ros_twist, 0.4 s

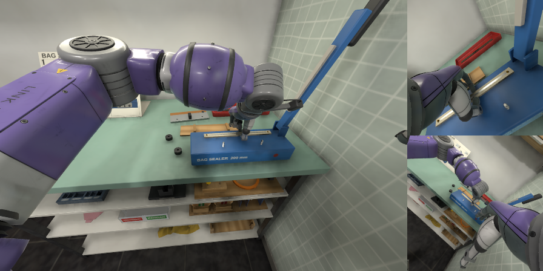R 338 -152 261, 0 0 -100, 80 60 -1, 96, tips 15 -12 123, 21 106 124, 4 106 125, -13 107 122. L 605 55 52, -1 1 -100, -91 -41 0, 6, tips 19 -31 107, 19 -60 108, 7 -45 63, -10 -43 56. Base. Head 22 37. Camera 215 32 335, 74 30 -61, 37 -93 0

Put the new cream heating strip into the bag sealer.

right_twist: {linear: {x: 0.000, y: 0.000, z: 0.000}, angular: {x: 0.00, y: 0.00, z: 0.00}}
right_gripper: {position: 0.096}
right_thumb: {thumb_x: 0.000, thumb_y: 0.000, thumb_z: 0.000}
right_index: {index_x: 0.000, index_y: 0.000, index_z: 0.000}
right_middle: {middle_x: 0.000, middle_y: 0.000, middle_z: 0.000}
right_ring: {ring_x: 0.000, ring_y: 0.000, ring_z: 0.000}
left_twist: {linear: {x: 0.001, y: 0.003, z: 0.057}, angular: {x: 0.00, y: 0.00, z: 0.00}}
left_gripper: {position: 0.017}
left_thumb: {thumb_x: -0.002, thumb_y: 0.015, thumb_z: 0.000}
left_index: {index_x: -0.003, index_y: -0.025, index_z: -0.001}
left_middle: {middle_x: 0.000, middle_y: 0.001, middle_z: 0.013}
left_ring: {ring_x: 0.000, ring_y: 0.001, ring_z: 0.012}
cmd_vel: {linear: {x: 0.000, y: 0.000}, angular: {z: 0.000}}
head: {pan: 0.00, tilt: 0.00}
